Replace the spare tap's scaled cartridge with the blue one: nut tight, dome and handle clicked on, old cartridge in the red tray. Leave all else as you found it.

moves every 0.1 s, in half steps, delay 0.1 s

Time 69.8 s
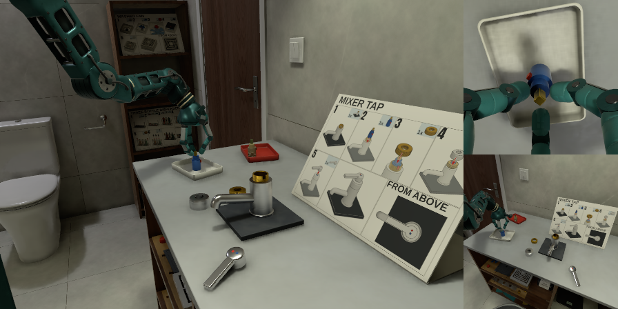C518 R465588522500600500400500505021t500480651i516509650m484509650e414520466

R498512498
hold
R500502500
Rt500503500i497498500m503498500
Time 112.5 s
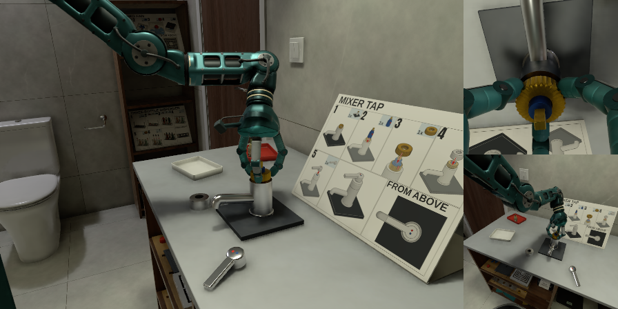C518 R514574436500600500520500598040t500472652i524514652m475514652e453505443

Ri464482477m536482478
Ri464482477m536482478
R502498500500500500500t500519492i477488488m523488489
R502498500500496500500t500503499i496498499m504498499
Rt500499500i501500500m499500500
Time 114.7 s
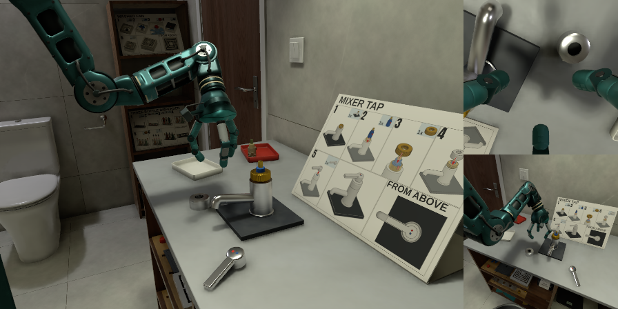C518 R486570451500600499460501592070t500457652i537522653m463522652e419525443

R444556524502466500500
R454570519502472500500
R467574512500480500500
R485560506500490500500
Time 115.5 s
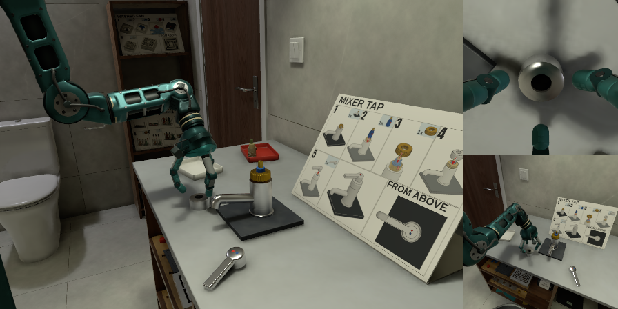C518 R475590456500600500441500580070t500457652i537522653m463522652e406528439

R498502496
R497510492t500502500i498499500m502499500
R497522492t500504499i494497499m506497499
R500532496t500502500i498499500m502499500
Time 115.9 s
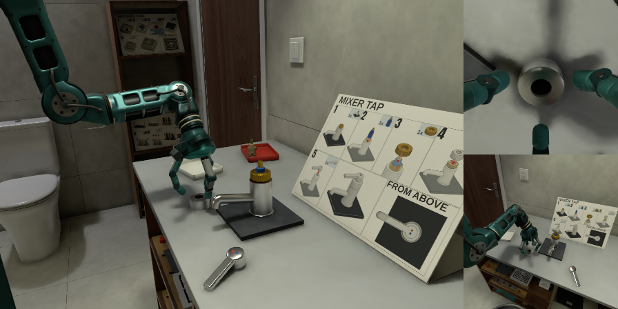C518 R475592454500600500441500581066t500459652i535520652m464521652e406529439

R500536500t500505499i494496499m506497499
R500532502t500499501i501501501m499501501
R500518500i502501500
R500506500
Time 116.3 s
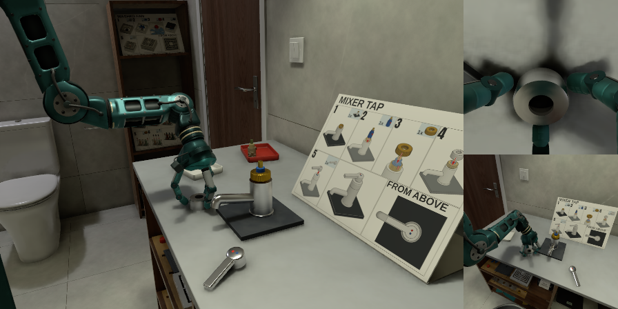C518 R475599454500600500441500581063t500460653i534519653m466520652e406528439

hold
Rt500503500i497498500m503498500
Rt500509500i492495500m508495500
Rt500512500i490494500m510494500
Rt500506498i494496498m507496498
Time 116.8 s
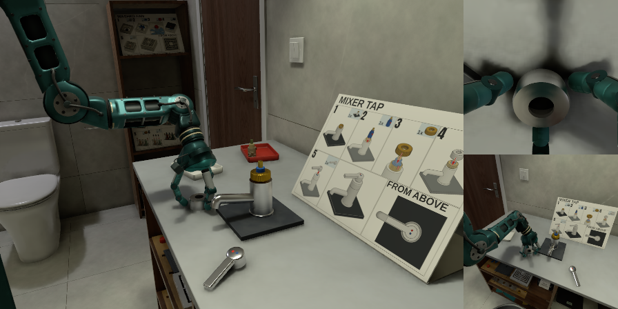C518 R475599454500600500441500581054t500465653i530518652m470517653e406528439

Rt500513495i485491494m516491493
Rt500520491i475486488m525485487
Rt500522491i474485487m527485486
Rt500521492m526485487
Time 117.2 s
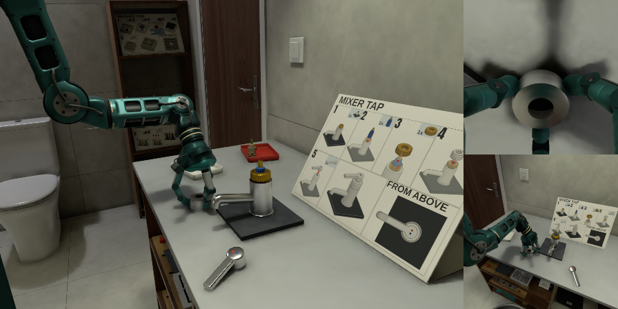C518 R475599454500600500441500581047t500468652i528516651m473516652e406528439

hold
hold
R500480500
R502458500
R506436497
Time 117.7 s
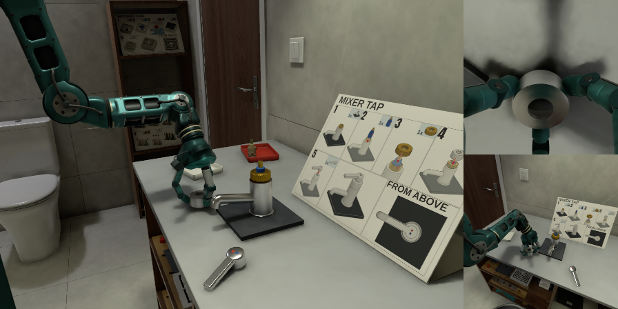C518 R475592454500600500441500581047t500468652i528516651m473516652e406528439

R515420494
R535412488
R550416480
R562420475
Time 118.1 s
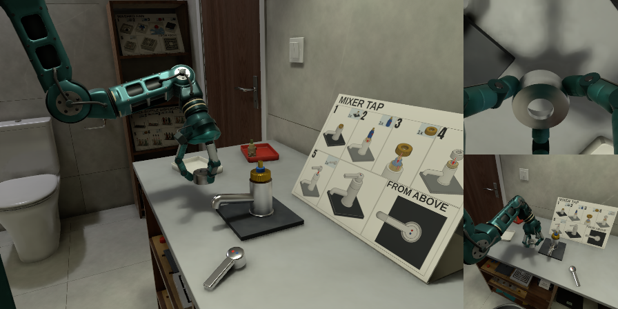C518 R481576452501600500441500581047t500468652i528516651m473516652e411527440

R565426471
R569432466
R574440463
R580458461
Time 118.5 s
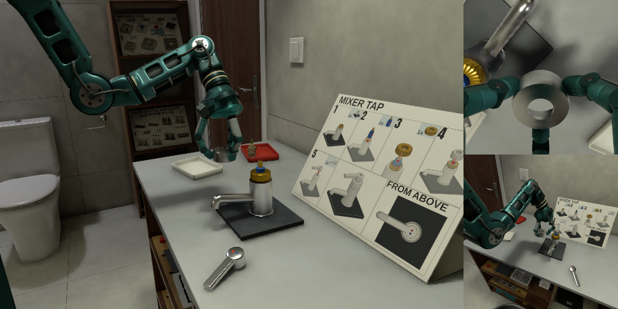C518 R499560444500600500441500580047t500468652i528516651m473516652e425523442

R586478458
R576496463
R559508471
R532524484
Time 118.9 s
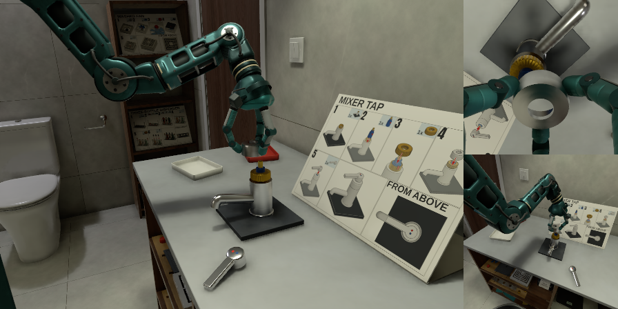C518 R514560436499600500441500581047t500468652i528516651m473516652e439516440

R509534495
R500538500
R498532500
R498520500
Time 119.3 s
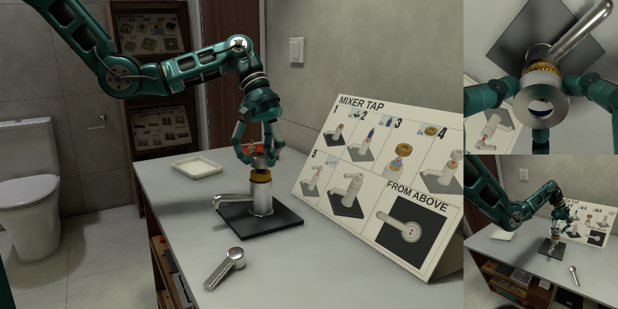C518 R514567436500600500441500581047t500468652i528516651m473516652e439516440

hold
hold
hold
R498500502
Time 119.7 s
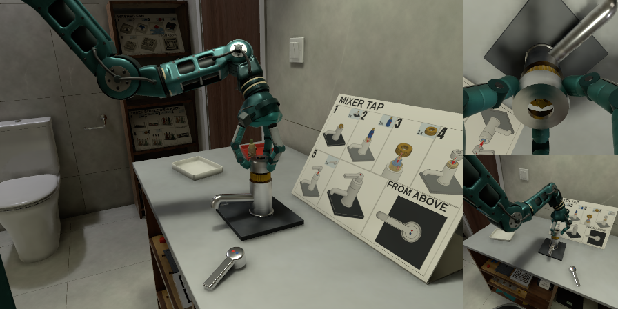C518 R514568436500600500441500581047t500468652i528516651m473516652e439516440

R498504502
R498510500
R500514500
R500518500
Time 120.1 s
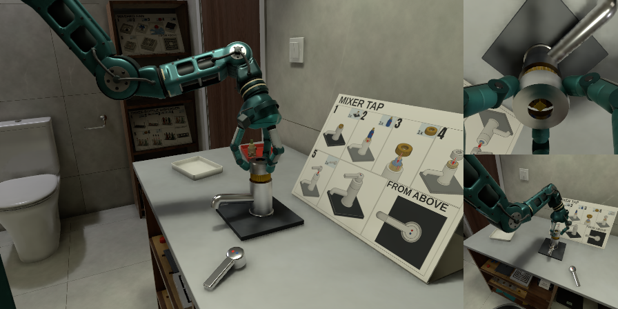C518 R514570436500600500441500581047t500468652i528516651m473516652e438517440

R500518500
R498518500
R500514500
R500510500
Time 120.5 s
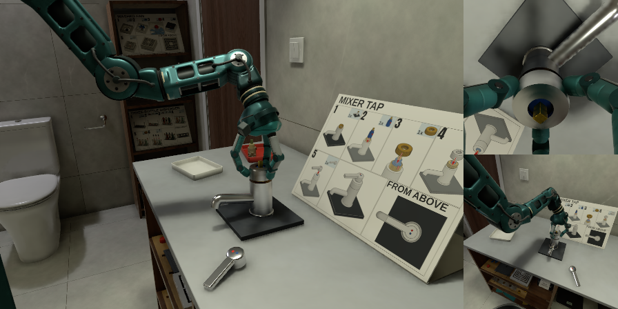C518 R514574436500600500441500581047t500468652i528516651m473516652e438517440

hold
hold
R500504500t500524490i472483485m529483484
R500510500t500526489i470482483m531481482
R500514500i469482483m532481482
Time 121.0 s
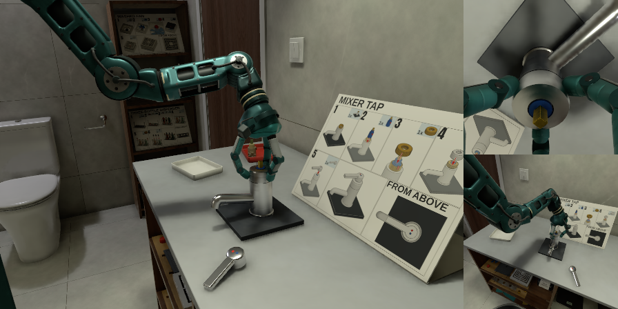C518 R514574436501600500441501580047t500468652i527516651m473516651e438517440

R500518500t500527488i468481482m532481481
R500522500m533480481
R500526500m533480481
hold
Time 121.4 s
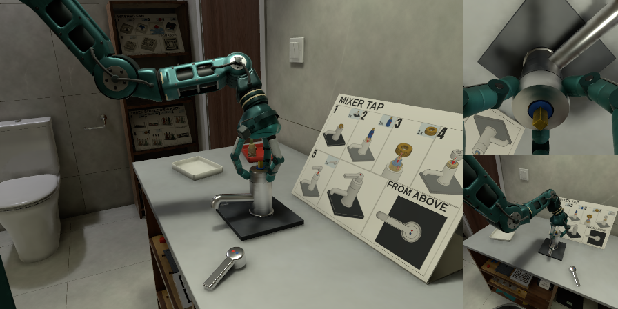C518 R514574436501600500441501580047t500468651i527516651m473516651e438516440

R500524502
Rt500528488i467481481m534480480
hold
Rt500521492i474485488m527485487
R500518502t500507498i490495497m510494497
R500514502t500499500i500500501m500500501
R500508500t500499500i501500500m499500500
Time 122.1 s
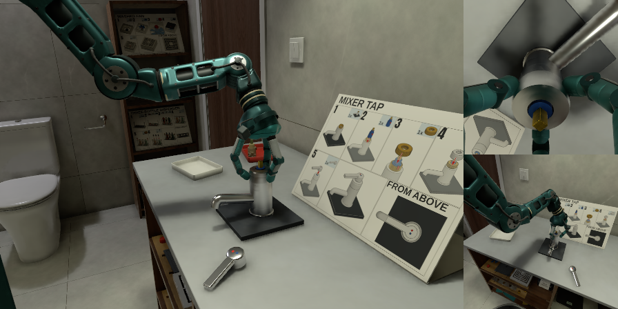C518 R514575436501600500441501580050t500466651i529517651m472516652e438517440

R500504500t500499500i501500500m499501500
R500500500t500498500i501501500m499501500
R498496500t500494500i504502500m495503500
R498480500t500493500i506503500m494504500
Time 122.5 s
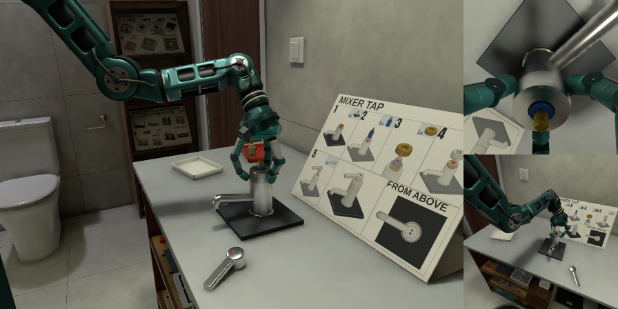C518 R514575436500600500441500581055t500464652i531518651m470518652e438517440

R500460498t500495501i505503501
R499438492502500500500t500498501
R495430476502502500500t500502501i498499501m502499501
R482454444504506498500t500505500i496498500m503498500
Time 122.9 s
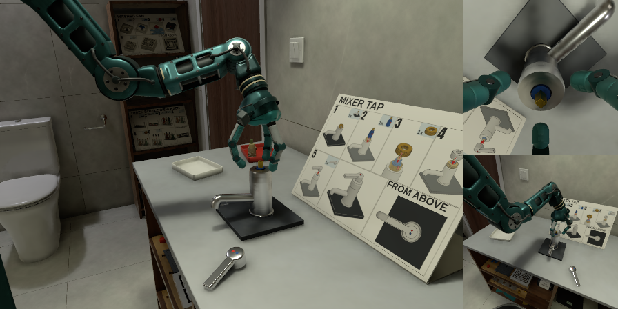C518 R513561432501600501442500581063t500460653i535520652m466520652e438517439

R470488413508510495500t500505500m504498500
R465514399509512495500t500504499i496497499m504498499
R467528399509512495500t500511497i486492496m514492496
R469542405509512495500t500502500i498499500m502499500
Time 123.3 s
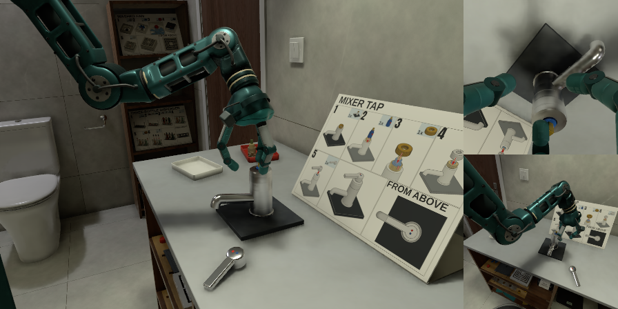C518 R507564414505600507448497585049t500467651i528516651m472516651e431521430

R470550411509514495500t500508499i491495498m509495498
R466554413509514495500t500495501i506503502m494503502
R465556417509512493500t500495501
R469564435508510495500t500494501
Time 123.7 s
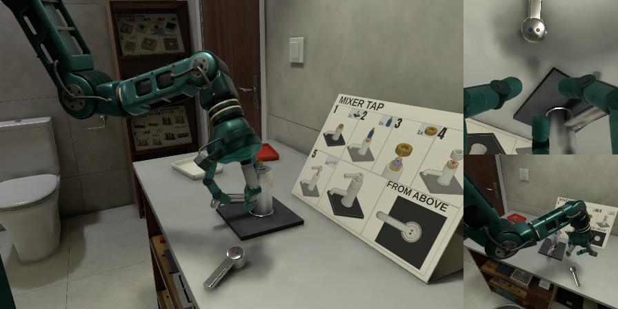C518 R499577393511598515457491590051t500466652i529517652m471517652e424523423

R477572454506508497500
R489562477502506498500
R500544496
R502522504
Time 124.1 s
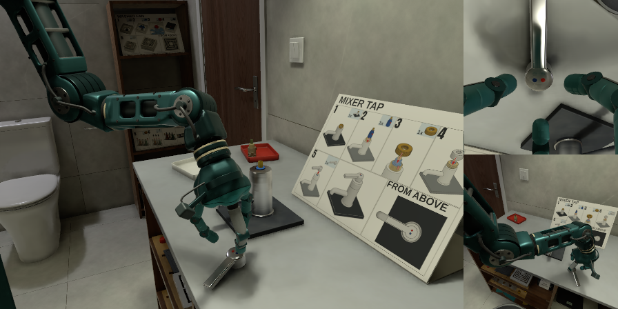C518 R497589389512598517460489591053t500465652i530517652m470517652e422524421

hold
R500500500
hold
R500502500t500502500i499499500m501499500
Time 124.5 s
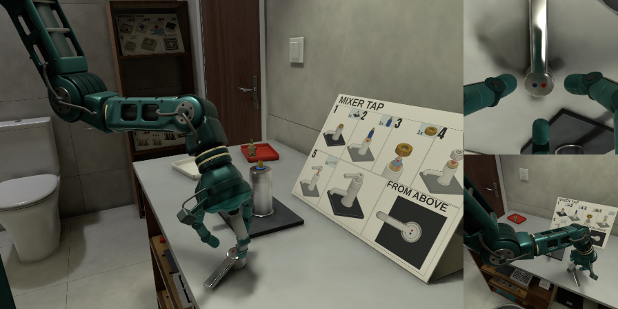C518 R497589389512598516460490591054t500465652i530517652m470517652e422524421

R502510500t500504499i495497499m505497499
R502522500502500500500t500501500i499499500m501499500
R502528500t500504499i494497499m505497499
R504530502t500499501i502501501m499501501
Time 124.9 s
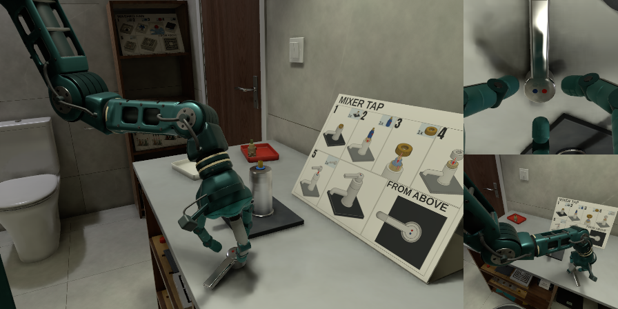C518 R498594389512598517460489591045t500468652i526515652m474515652e424523420

R504526504
R502522504
R500512502
hold
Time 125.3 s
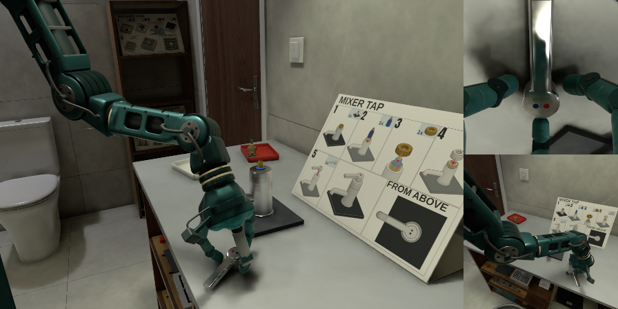C518 R498598389512598517460489591050t500467653i529517653m472516653e425523420

hold
Rt500506500i495497500m505497500
Rt500512500i490494500m510494500
Rt500503499i496497499m504498499
Rt500509497i487493495m512493495
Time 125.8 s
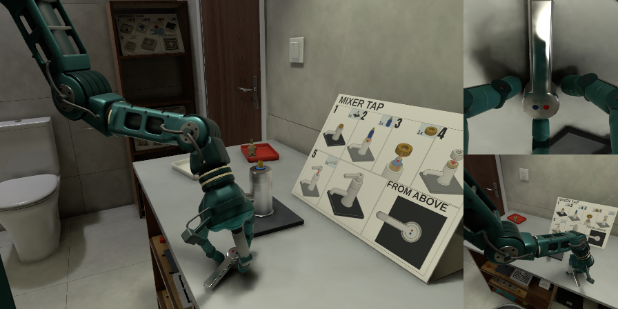C518 R498598389512598517460489591035t500475653i522513653m478513653e425523420

Rt500501500i496498500m503498500
R500500500t500504499i495497498m505497498
Rt500511496i486492494m514492494
Rt500518492i477487487m523487487
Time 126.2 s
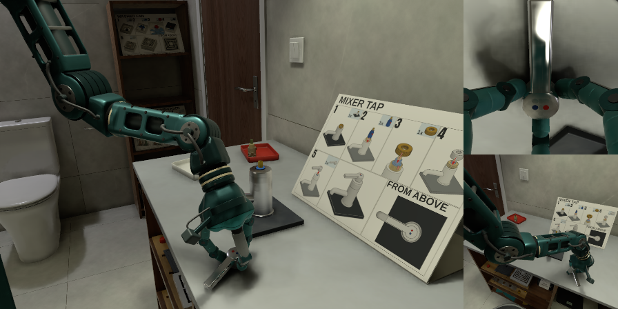C518 R498598389512598517460489591031t500476652i520512652m480512652e425523420

Rt500518492i477487487m523487487
hold
hold
R498482496
R495460494500502500500
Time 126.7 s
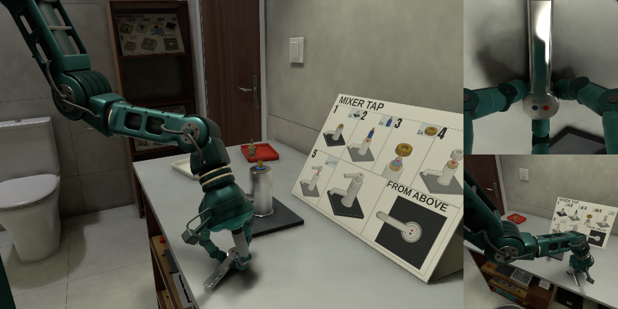C518 R498597389512598517460489591029t500477652i520511652m481511652e424523420

R498434500498504500500
R503416512498508502500
R514416535497514506500
R527422557497522510500
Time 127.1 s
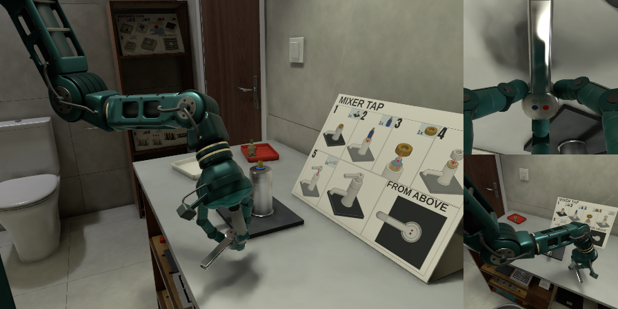C518 R498582390512598515465490593029t500477652i520511652m481511652e424523422

R532430573495526511500
R533434579493528511500
R531436583493530511500
R528440585495530511500
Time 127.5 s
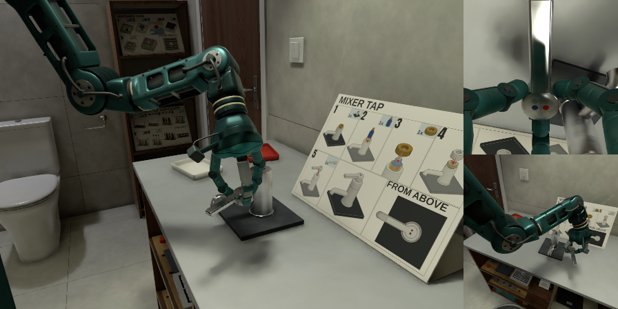C518 R505567406508599509484492598029t500477652i520511652m481511652e434519428

R528452591495528509500
R533466595493524509500
R533482593493522509500
R527496583495518507500
